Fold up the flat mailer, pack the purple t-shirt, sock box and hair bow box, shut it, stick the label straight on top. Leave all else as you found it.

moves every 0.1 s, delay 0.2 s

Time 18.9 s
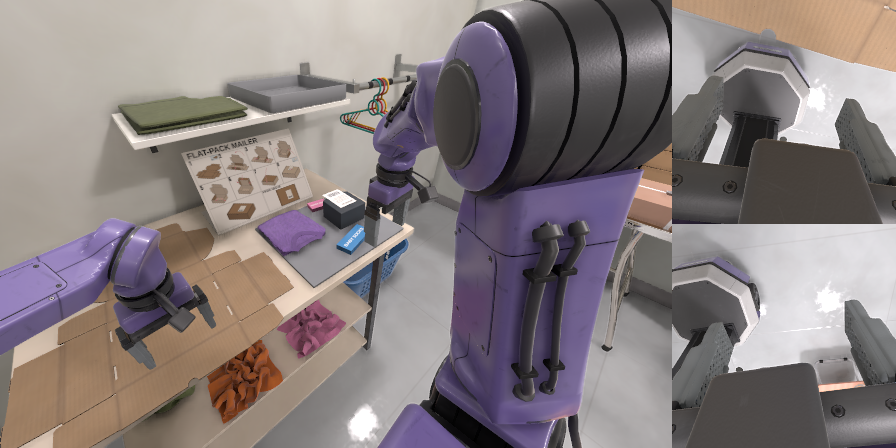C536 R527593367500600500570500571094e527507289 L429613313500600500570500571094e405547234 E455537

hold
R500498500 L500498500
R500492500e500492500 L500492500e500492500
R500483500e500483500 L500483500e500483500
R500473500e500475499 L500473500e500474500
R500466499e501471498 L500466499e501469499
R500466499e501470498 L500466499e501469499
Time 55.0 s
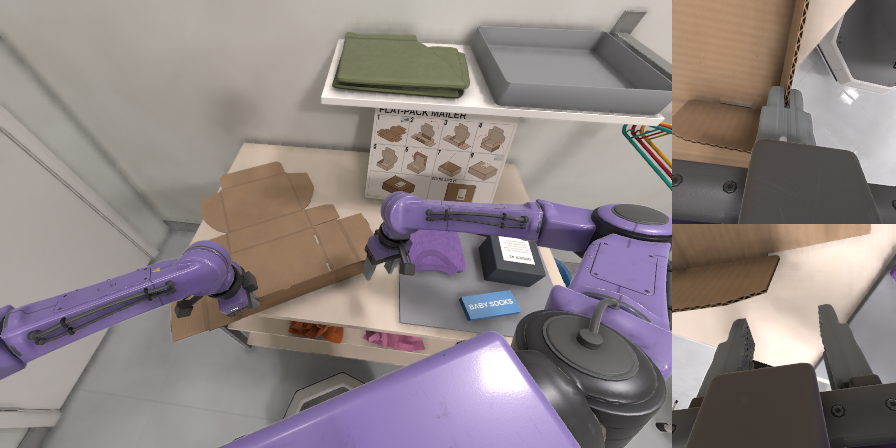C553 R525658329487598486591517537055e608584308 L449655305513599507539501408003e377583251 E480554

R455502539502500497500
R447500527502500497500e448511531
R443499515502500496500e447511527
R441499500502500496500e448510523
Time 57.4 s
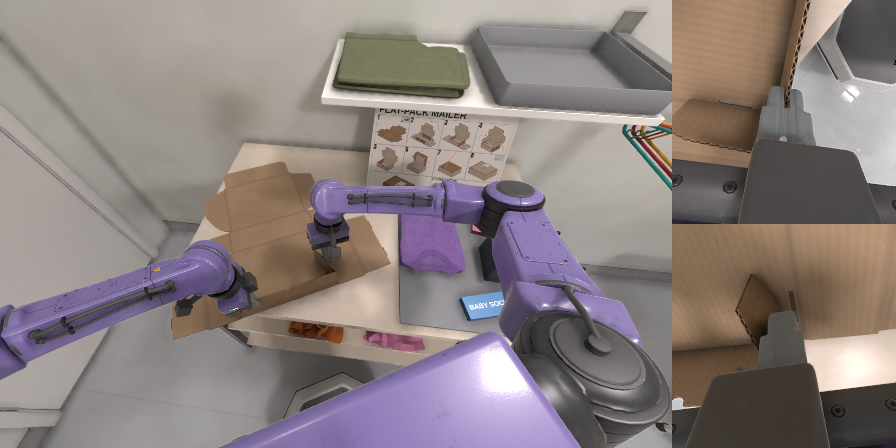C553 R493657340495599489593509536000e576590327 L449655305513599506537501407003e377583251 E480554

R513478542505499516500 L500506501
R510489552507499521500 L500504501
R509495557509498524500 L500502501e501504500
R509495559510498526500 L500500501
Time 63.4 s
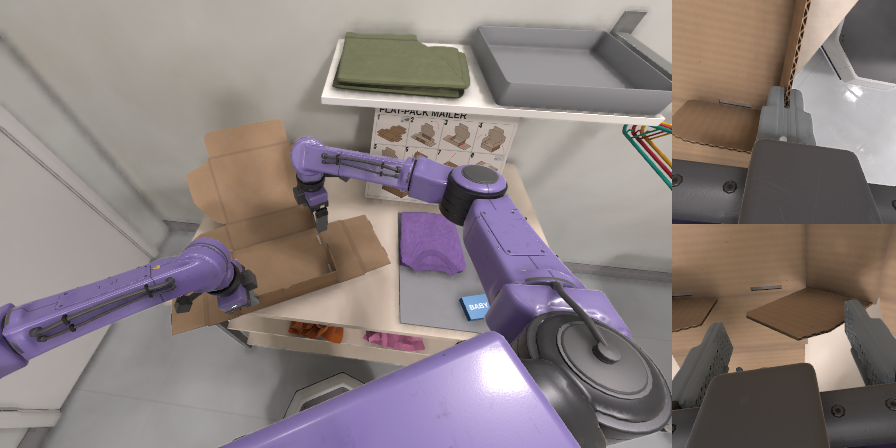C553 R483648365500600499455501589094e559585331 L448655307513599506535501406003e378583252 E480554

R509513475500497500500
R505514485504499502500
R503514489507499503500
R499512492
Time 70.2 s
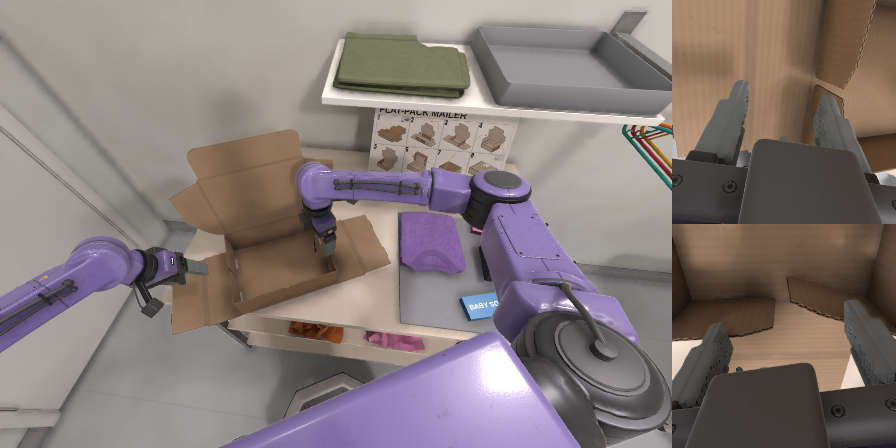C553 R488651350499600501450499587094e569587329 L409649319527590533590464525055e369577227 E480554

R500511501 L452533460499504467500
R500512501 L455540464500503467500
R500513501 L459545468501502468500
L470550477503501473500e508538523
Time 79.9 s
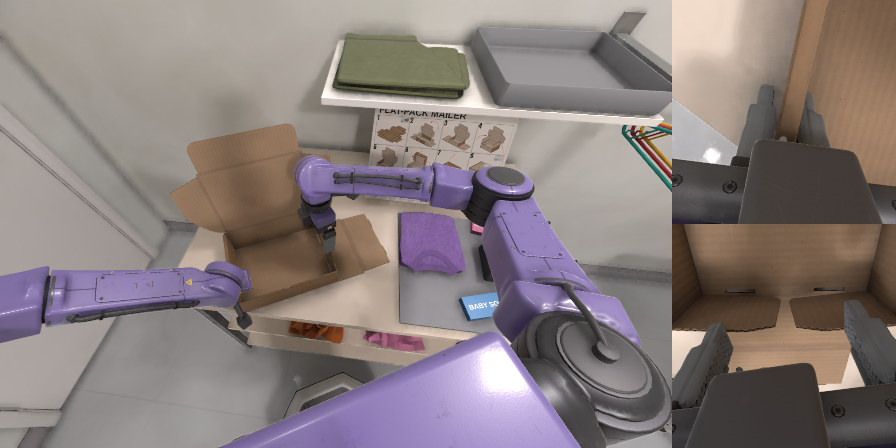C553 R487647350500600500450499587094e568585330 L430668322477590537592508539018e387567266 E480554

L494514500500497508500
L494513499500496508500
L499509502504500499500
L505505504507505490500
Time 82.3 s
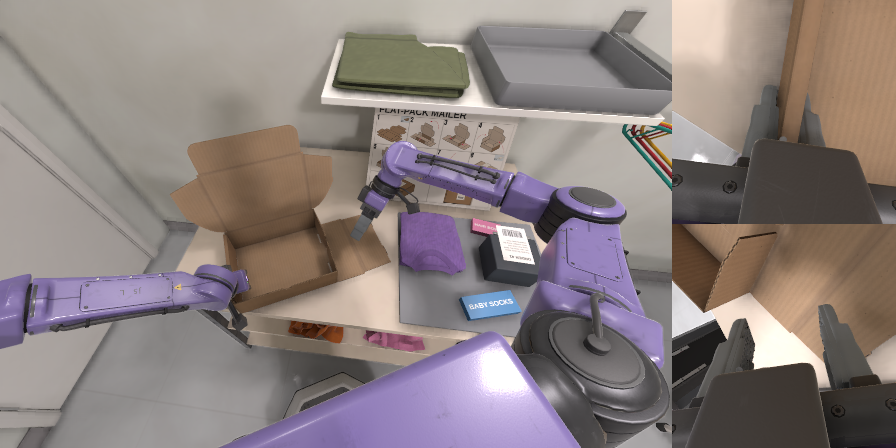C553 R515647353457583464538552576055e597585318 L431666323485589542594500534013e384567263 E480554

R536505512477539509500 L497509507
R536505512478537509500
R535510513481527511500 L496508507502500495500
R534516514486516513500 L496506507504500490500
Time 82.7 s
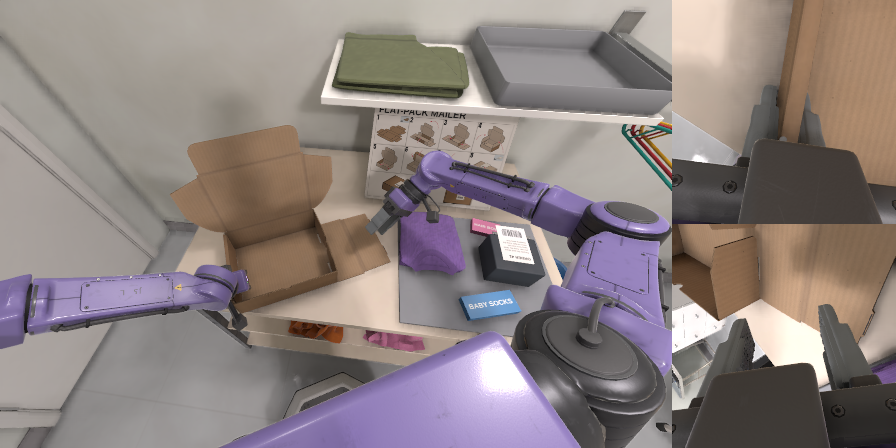C553 R526648355436570469557571542055e607584310 L431666323485589542594500534013e384567263 E480554

R533522515490506516500 L495504506505500486500
R529526514493502517500 L495503506506500484500
R516528508493500519500 L495501504506500483500
R502529502494500518500 L496499503506500484500
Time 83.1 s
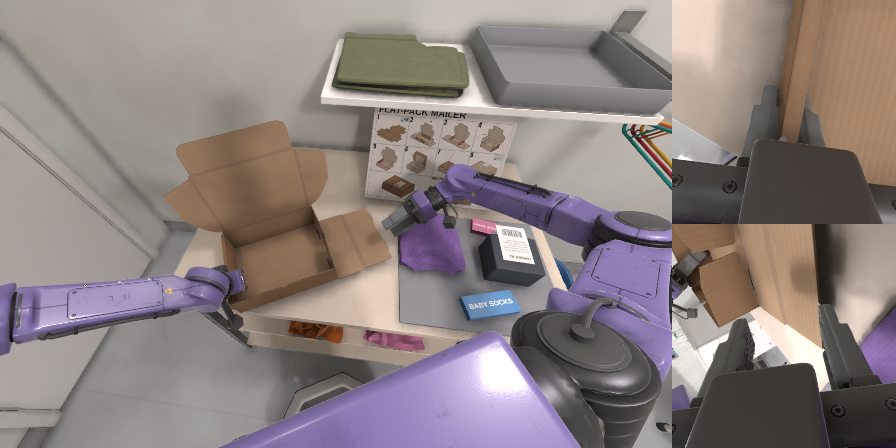C553 R536652358422556471552583519055e610585305 L431666323493589546594490534013e381567259 E480554

R494522498496500514500 L497499502505500488500
hold
hold
hold
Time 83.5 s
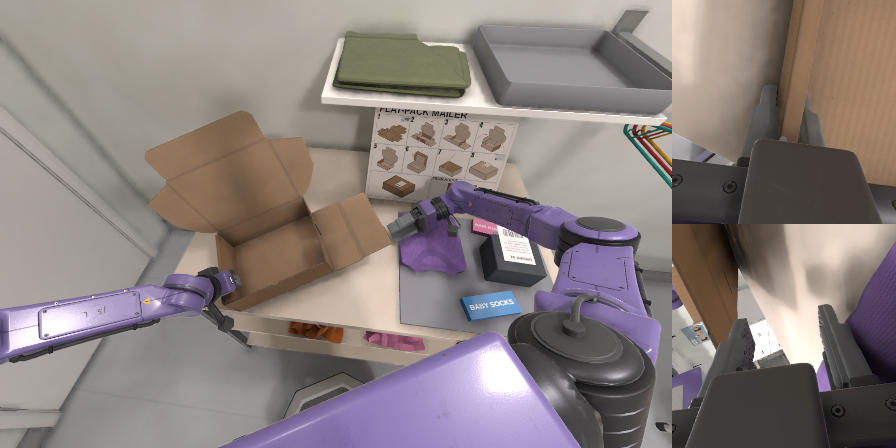C553 R539659359413539468536592514054e605592308 L430666323506586550591475533013e376569250 E480554

R500505499 L501499501500500499500
hold
hold
R501504499
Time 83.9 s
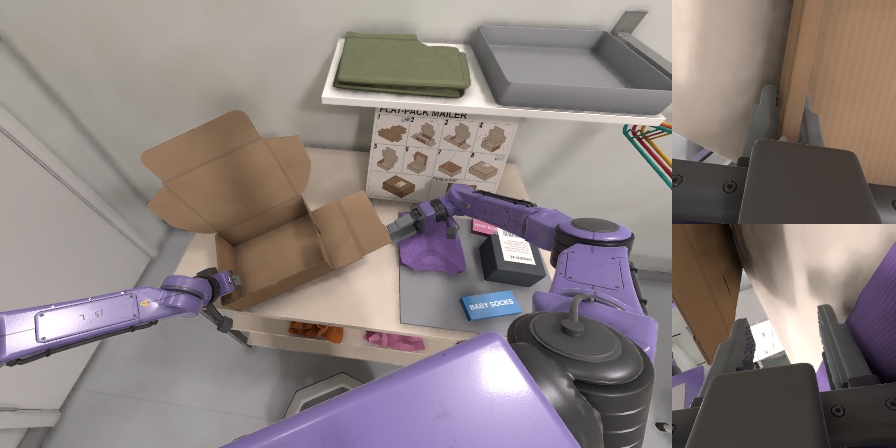C553 R538660359413537469535593514054e604594308 L430666323507586551591473533013e376570249 E480554

R499504498
R488504495
R474504490
R462504486
R458503484e499504499 L501500501500500501500
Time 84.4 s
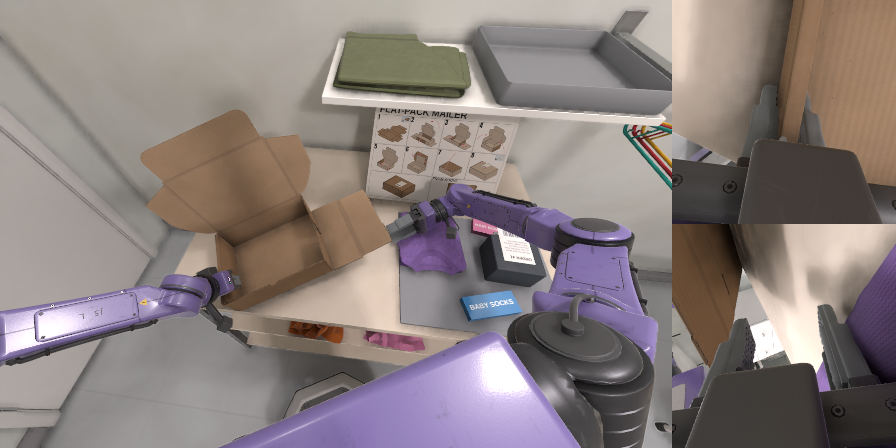C553 R538660359413537469535593513054e604594308 L430666323507586551591473533013e376570249 E480554

R466498486 L501500501498500507500
R477490491 L502500501496500513500
R484486494500500501500 L503502500495500516500e517495527
R483487494499500501500 L503505500495500516500
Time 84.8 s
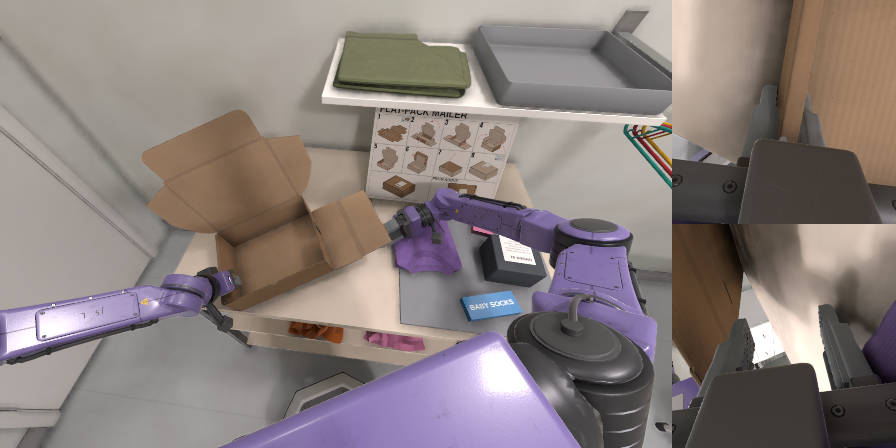C553 R527661354413538468535593513055e604594308 L430666323506586550591475533013e376569250 E480554

R479488493 L502507500495500514500
R475488492499500502500 L502509500496500513500
R471486490
R468485489499500503500 L500509500499500506500
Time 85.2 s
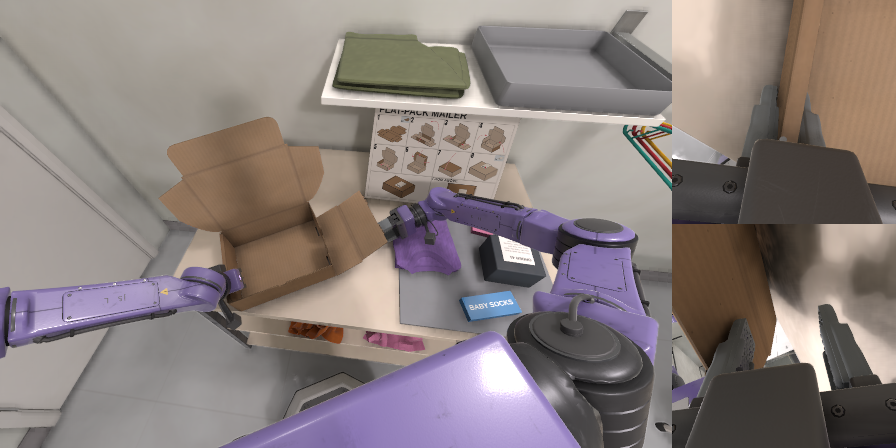C553 R521657353413537468535593513055e605593308 L430667323492589545594491534013e381568258 E480554

R465483489499500503500 L500509500
R464483488499500503500
R462486487
R460491487500500499500e494504505
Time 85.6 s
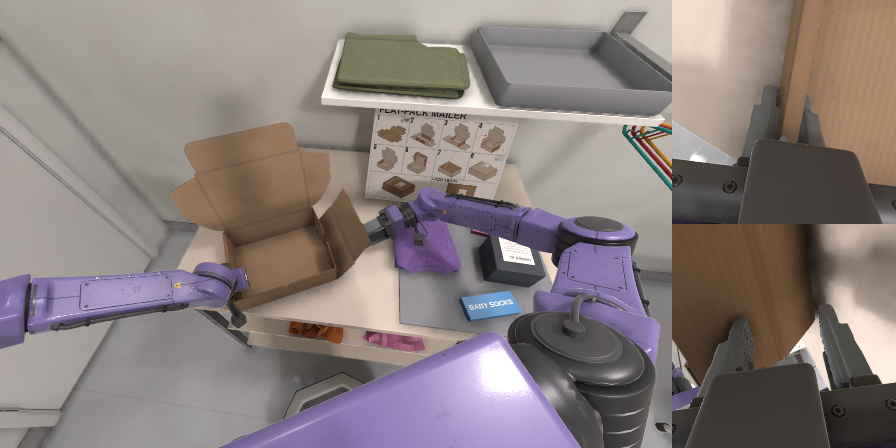C553 R512653349412535468532594512055e604593309 L431667324485589542594499534013e384567262 E480554

R459495487502500494500
R460499487504500488500
R466501489507500480500 L499509500501500500500
R474503491509500474500
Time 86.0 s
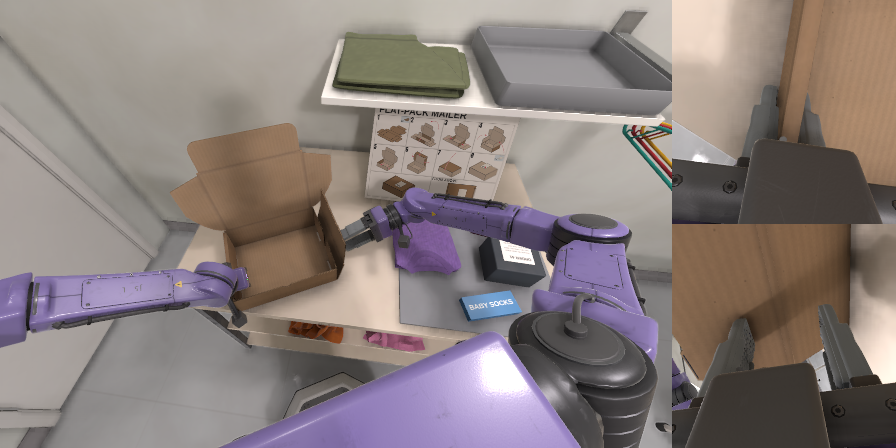C553 R501649345412535468533594512055e602593310 L431667324484589542594500534013e384567263 E480554

R481505494510500471500
R486507495511499469500e482477520
R489511497511499468500
R492514499512500468500
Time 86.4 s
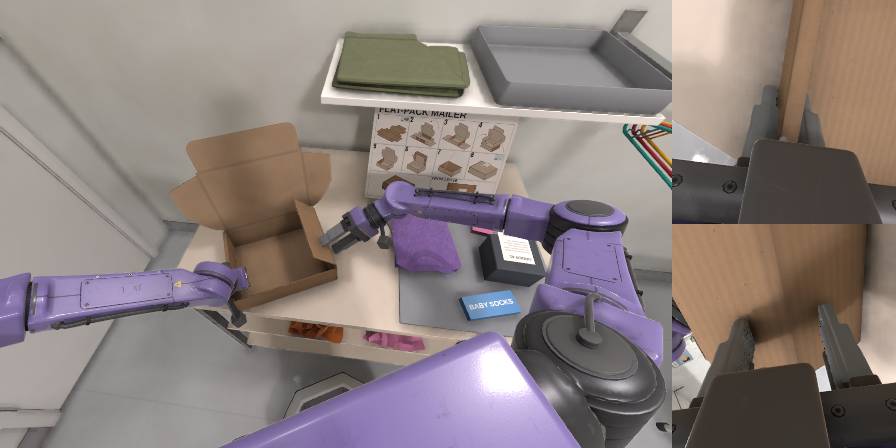C553 R492649342422556472553583519055e599588315 L430666324484589542594500534013e384567262 E480554

R495517500514501469500
R497520501517501471500
R498521501521502474500
R499522502524503477500e470486516
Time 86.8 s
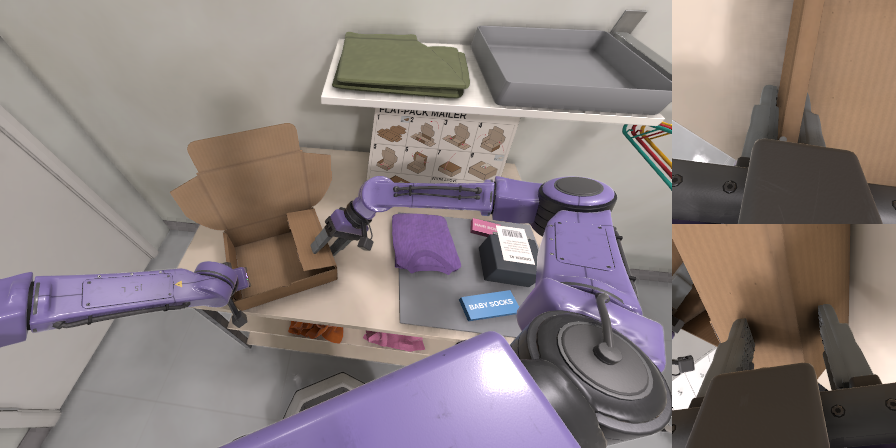C553 R489652341444581480576559528055e593581321 L431667324484589542594500534013e384567263 E480554

R500527501525504479500e471493514
R500533502524504479500e464499515
R501534503524505478500e457501516
R503524506524506477500e453500515
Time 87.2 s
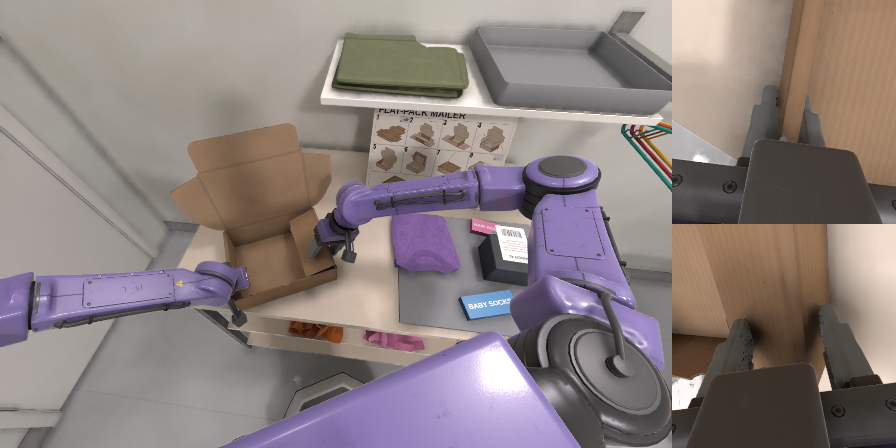C553 R488656341464593501587533536055e585576326 L430667325484589542594500534013e384567264 E480554

R507519507522508476500
R509517509519509475500
R508512509514507481500
hold
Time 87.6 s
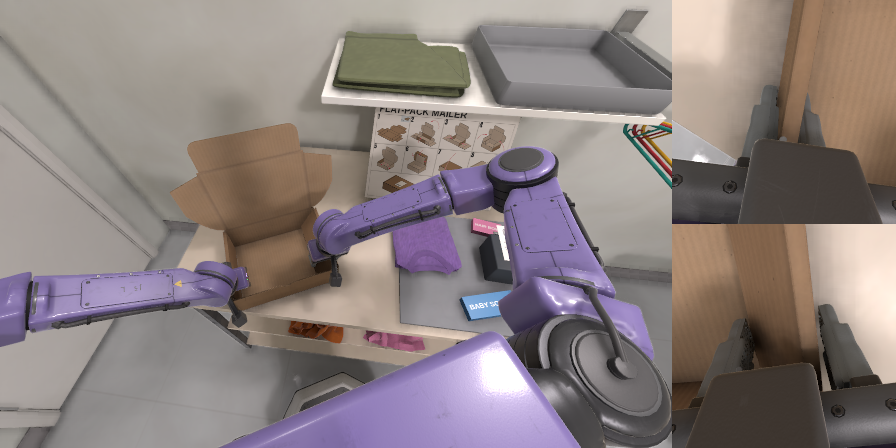C553 R489665341487596526594503535055e572576330 L431666324485589542594500534013e384567263 E480554

hold
hold
hold
R501502502
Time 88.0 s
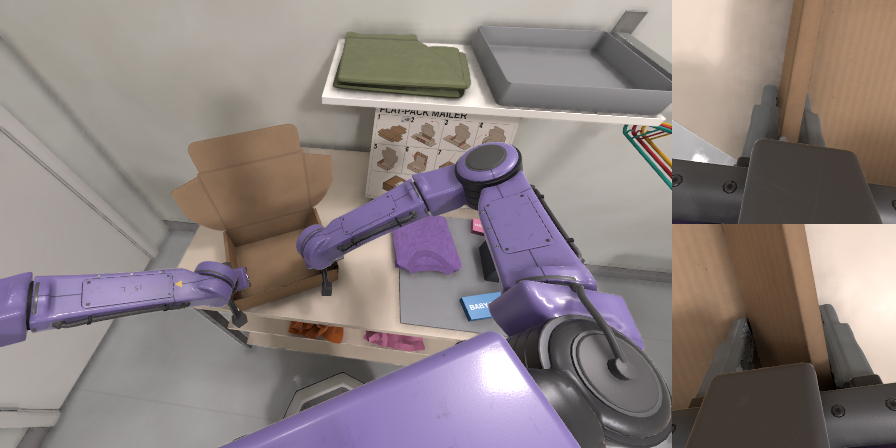C553 R491668343504593538595485529056e562575332 L431667324485590542594500534013e385567263 E480554

R501502502500501499490
R504501503500501499490
R506501503499501500468
R507500503
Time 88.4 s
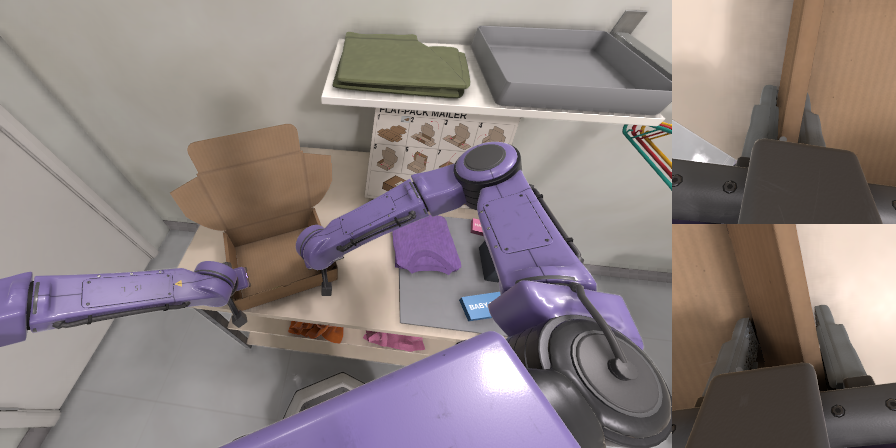C553 R492668344504592538595484528046e561575332 L431667324485590542594500534013e384567263 E480554

R507501503
R504502502
R502502502501501495500
hold
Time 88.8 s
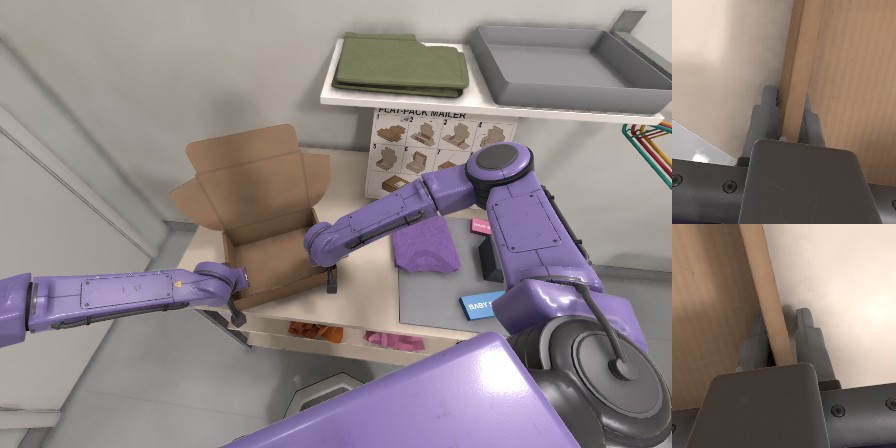C553 R493667344500593537595488529021e565575331 L430667324484589542594500534013e384567262 E480554

R502502502501501496495
hold
hold
hold
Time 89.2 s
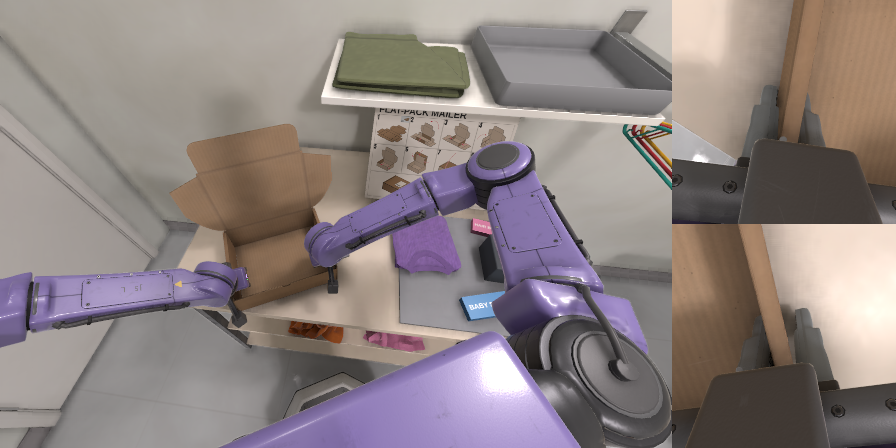C553 R494667344501593537595487529020e566575331 L431667324484589542594500534013e384567263 E480554

hold
R497500506505500502508
R494498509510499507500e509506498
R494501509510499508500e509508498
R495505507508499506500
R497511504504499503508
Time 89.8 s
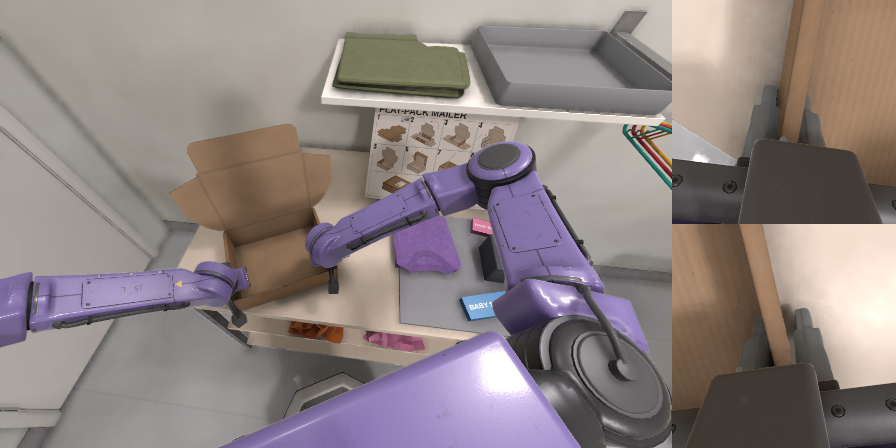C553 R494667345499592539595488530020e567575331 L431667324484589542594500534013e385567263 E480554

R498515503
R499516502
hold
hold
